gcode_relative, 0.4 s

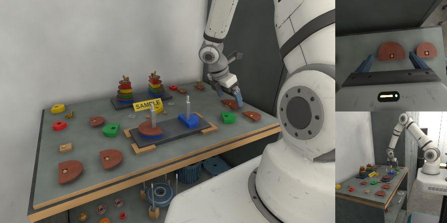R 490 -266 50, -3 -49 -87, -100 5 0, 102. Base. Camera -33 296 372, 78 -42 -46, -48 -88 -1

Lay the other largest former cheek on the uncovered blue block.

G91 G1 X-0.6 Y-0.3 Z-18.9
